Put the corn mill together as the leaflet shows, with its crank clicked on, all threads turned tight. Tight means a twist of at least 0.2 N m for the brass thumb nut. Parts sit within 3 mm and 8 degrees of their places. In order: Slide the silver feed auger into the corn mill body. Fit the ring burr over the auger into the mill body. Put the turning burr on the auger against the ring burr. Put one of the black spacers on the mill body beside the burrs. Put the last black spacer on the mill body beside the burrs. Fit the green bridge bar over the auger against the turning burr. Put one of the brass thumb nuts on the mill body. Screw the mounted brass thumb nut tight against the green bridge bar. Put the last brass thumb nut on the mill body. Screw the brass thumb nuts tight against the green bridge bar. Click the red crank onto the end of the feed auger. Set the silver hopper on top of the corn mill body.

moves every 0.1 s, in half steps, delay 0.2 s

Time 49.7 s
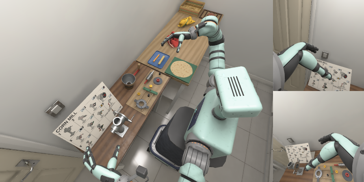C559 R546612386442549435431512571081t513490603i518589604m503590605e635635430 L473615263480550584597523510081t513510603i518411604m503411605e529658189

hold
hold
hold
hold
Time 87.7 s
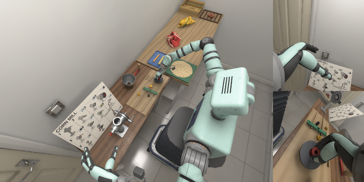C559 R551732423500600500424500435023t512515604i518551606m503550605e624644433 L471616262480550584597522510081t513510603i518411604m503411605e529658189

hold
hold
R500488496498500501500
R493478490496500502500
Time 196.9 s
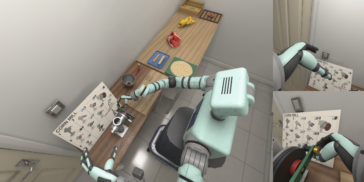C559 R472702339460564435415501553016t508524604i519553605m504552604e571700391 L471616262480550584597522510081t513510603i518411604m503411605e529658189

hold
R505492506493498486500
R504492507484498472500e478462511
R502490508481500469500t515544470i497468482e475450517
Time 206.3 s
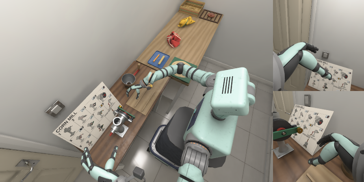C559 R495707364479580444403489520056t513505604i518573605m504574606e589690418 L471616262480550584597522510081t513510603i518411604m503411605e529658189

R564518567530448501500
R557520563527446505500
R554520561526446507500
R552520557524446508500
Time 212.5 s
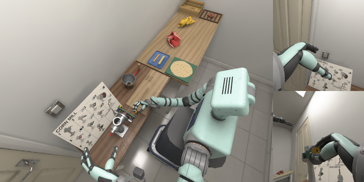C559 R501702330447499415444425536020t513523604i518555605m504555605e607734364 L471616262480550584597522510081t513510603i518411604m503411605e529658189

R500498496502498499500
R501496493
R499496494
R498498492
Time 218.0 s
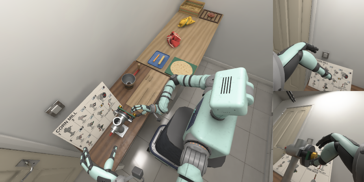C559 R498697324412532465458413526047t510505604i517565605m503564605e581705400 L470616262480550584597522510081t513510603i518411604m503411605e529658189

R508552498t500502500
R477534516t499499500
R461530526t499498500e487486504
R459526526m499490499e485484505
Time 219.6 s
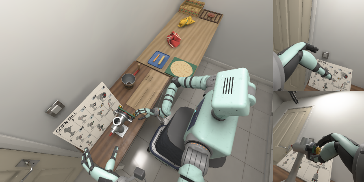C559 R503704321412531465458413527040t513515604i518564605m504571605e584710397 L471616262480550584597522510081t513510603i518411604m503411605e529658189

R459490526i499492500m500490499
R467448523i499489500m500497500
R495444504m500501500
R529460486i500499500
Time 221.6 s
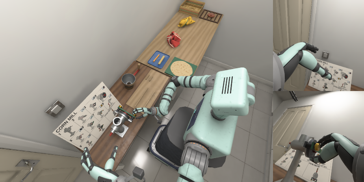C559 R499706324412532464458413527042t513514604i518571606m503565606e583708398 L471616262480550584597522510081t513510603i518411604m503411605e529658189

R474442515i499491499m500504501
R507450496i500503500m500508501
R533466482i501507500m500508501
R542466477t503505500i501506501m500505501
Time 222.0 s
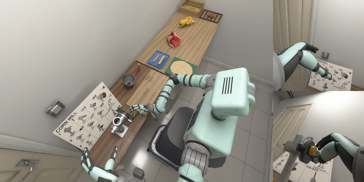C559 R493700327412533465457414527033t511512604i517557605m504558604e580703400 L471616262480550584597522510081t513510603i518411604m503411605e529658189

R546484475t505510501
R544528476t505513500e516528483
R525554488t502505500e519530484
R493546508t500500499e506512495
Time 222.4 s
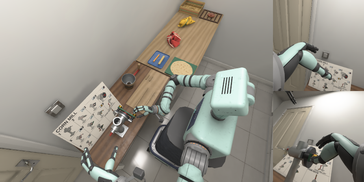C559 R502697322412532465458413527039t512513605i518564606m503564605e581705399 L471616262480550584597522510081t513510603i518411604m503411605e529658189

R472532520t499498500e495496503
R461530526e492490502
R459514526m499490499e487484504
R461468526i499490499e477466511
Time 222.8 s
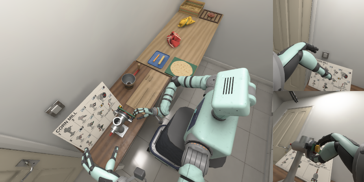C559 R500706323412531464459413527045t513515604i519572606m504572606e583708398 L471616262480550584597522510081t513510603i518411604m503411605e529658189

R477444516i499490499m500499500e478464513
R509450496i499496499e489482505
R534466483i500501500e499500498
R542466477
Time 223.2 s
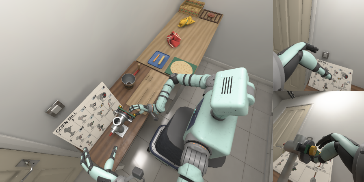C559 R493700327412532465457414527039t511512605i518563605m503564605e579702400 L470616262480550584597522510081t513510603i518411604m503411605e529658189

R546484475t505510500
R544528476t505513500
R524554486t502505500
R492544506t500501500
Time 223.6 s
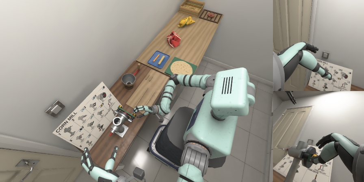C559 R502697322412532465458413526039t512512605i518564605m503564605e580704400 L471616262480550584597522510081t513510603i518411604m503411605e529658189

R472530520t499498500
R461532526
R459514526m499490499
R459468526i498490500m500492498
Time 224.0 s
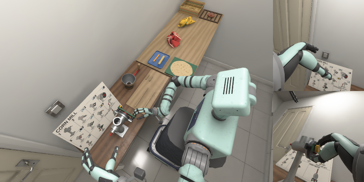C559 R500705323412531464459413527044t513515605i519571605m504572606e583708398 L471616262480550584597522510081t513510603i518411604m503411605e529658189

R475444517i499489500m500498500e475460517
R509452496i500496500m500501500e486478509
R536464482i501500500e499498498
R544464476t503504500i500502500
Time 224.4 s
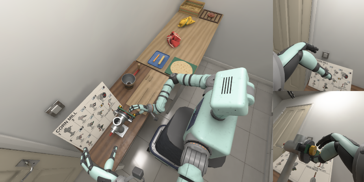C559 R493700327412532464457414527038t512512605i517563605m503563605e579702401 L470616262480550584597522510081t513510603i518411604m503411605e529658189

R546484475t505510500m500501500
R542530477t504513500
R524554486t501504500
R492544506
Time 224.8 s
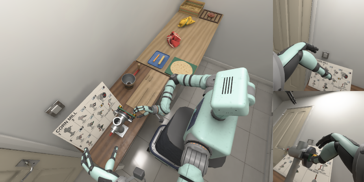C559 R502697322412532465458413527039t513513605i518564605m503564605e580703400 L471616262480550584597522510081t513510603i518411604m503411605e529658189

R470530521t499498500
R461530526m499493500
R459514526m499490499
R461470526i499490500m500493499e476464514
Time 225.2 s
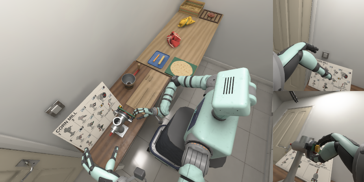C559 R500705323412531464459413526044t513515605i519571605m504572606e582707398 L472616262480550584597522510081t513510603i518411604m503411605e529658189

R475444517i499490500m500499500e475460517
R507450496i500496500m500501500e488480508
R536464482i500500499e499500498
R544464476i500502500e502506495
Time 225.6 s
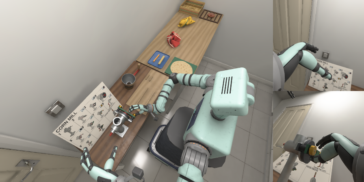C559 R493700327412532464457414527038t512513605i518563605m503563605e578701401 L470616262480550584597522510081t513510603i518411604m503411605e529658189

R546484475t506509500e506514490
R542530477t505513500e518534482
R524554486t502505500e521536483
R494544505t500501500e507514492
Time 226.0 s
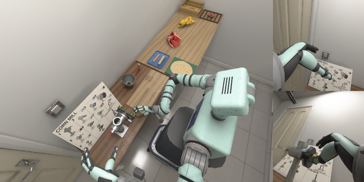C559 R502697322412532465458413527040t513512605i518565605m503564605e579703400 L471616262480550584597522510081t513510603i518411604m503411605e529658189

R479526517t499499500e496496502
R482516513m499494500
Rt499499500m499490499
Ri499493500m500489499
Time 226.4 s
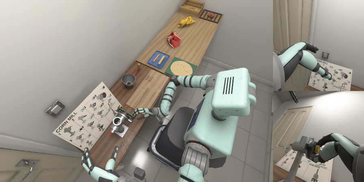C559 R501705322412531465459413526043t513515605i518569605m504573606e581707398 L471616262480550584597522510081t513510603i518411604m503411605e529658189

Ri499491500m500488499
R503504501i499489499m500487498
R490512507i499488499
R477520516i499487499m501487497
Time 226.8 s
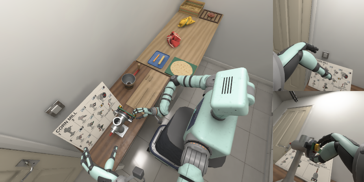C559 R500705323412532465458413527044t513514605i518572606m503570606e581706399 L471616262480550584597522510081t513510603i518411604m503411605e529658189

R468490522i499485499m501490497
R465452524i499483499m501501500
R487444506i500493499m500506501
R521460488i500503500m500507502
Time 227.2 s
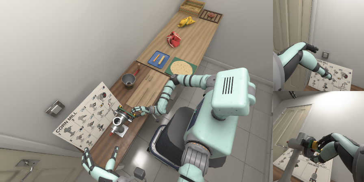C559 R495704327412532464458413527032t513514605i517561605m503557603e580704400 L471616262480550584597522510081t513510603i518411604m503411605e529658189

R539468479i500507501m500505501
R548468475t506506500i500506501
R548502475t507511500
R540548478t505510499e520534481
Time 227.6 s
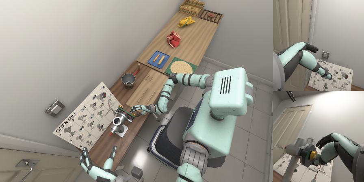C559 R498697324412533465457414526046t508505604i517562605m504564605e578702401 L470616262480550584597522510081t513510603i518411604m503411605e529658189

R509552496t501502500e512522488
R477534516t499499500e499500498
R464532526e493492504
R460528528m498492500e490488503
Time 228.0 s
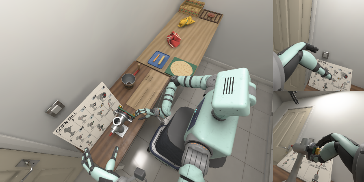C559 R503703321412531464458413527039t514516604i517564605m505570605e581707398 L472616262480550584597522510081t513510603i518411604m503411605e529658189

R455498531m498490499
R459452526i499490499
R490444507i499493499m500499500
R526458485i500499500m500501500
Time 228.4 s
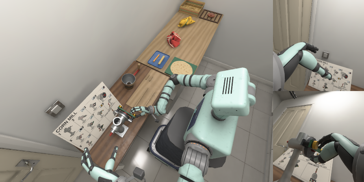C559 R494704327412532465458413527038t513514604i518567606m503564605e579703400 L471616262480550584597522510081t513510603i518411604m503411605e529658189

R542466477
R546468475t506506500
R547502473t510511501
R539548474t507511500
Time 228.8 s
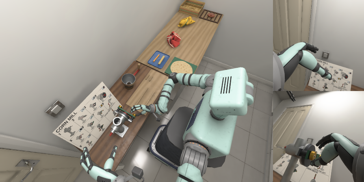C559 R498697324412533465457413526047t506504604i518564605m503564605e578701401 L470616262480550584597522510081t513510603i518411604m503411605e529658189

R510554493t501503500e512524488
R479534517t499500500e497498499
R462530527t498498500e493490504
R460528528m499491500e492490502
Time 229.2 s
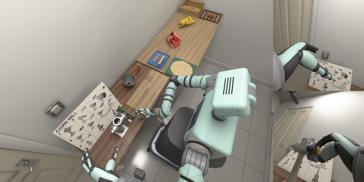C559 R503704321412531464458413526039t514516604i518564605m505570605e581706398 L472616261480550584597522510081t513510603i518411604m503411605e529658189

R468506522m499489500e491488504
R488472508500502500500i497490500e489484505
R505468497510502515500i498491500m500499500e496494500
R515478490520500532500i500496500m500502500
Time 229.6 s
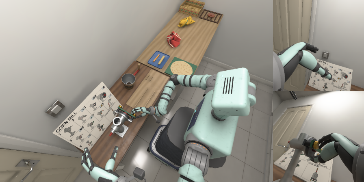C559 R497706325412532465458413527039t513514604i518568605m503563605e580704399 L471616262480550584597522510081t513510603i518411604m503411605e529658189

R514490493518500527500i501500500
R508496498508500512500i501502500
R503498501
hold
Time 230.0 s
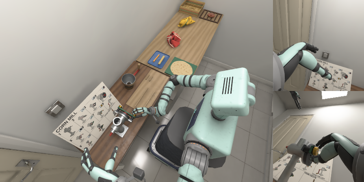C559 R498702324407520468473405517037t513514604i518563605m503564605e580704399 L471616262480550584597522510081t513510603i518411604m503411605e529658189

hold
hold
Rt500505500i500495500m500495500
hold
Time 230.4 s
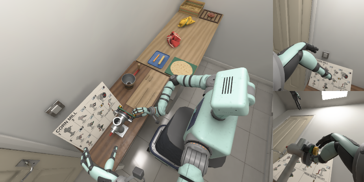C559 R498702324407520468474405517038t513514604i518565605m503565606e580704399 L471616262480550584597522510081t513510603i518411604m503411605e529658189

Rt500505500i500494500m500494500
Rt500504500i500494500m500494500
Rt500504500i500494500m500494500
Rt500504500i500494500m500494500
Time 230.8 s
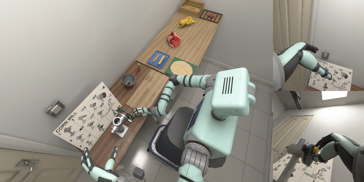C559 R498702324407520468474405517028t513519604i518559606m503559606e580704399 L471616262480550584597522510081t513510603i518411604m503411605e529658189

Rt500499500i500499500m500494500
Rt500507498i500494498m500497498
Rt503527490i499481493m501491496
Rt506543477i498471485m501486492
Rt507546471i498468482m501483491
Ri498467482m501482491
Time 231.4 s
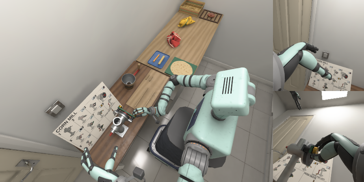C559 R498702324407520468474405517020t513521604i518555605m503554605e580704399 L471616262480550584597522510081t513510603i518411604m503411605e529658189

hold
Ri497468482
Rm497481490
hold
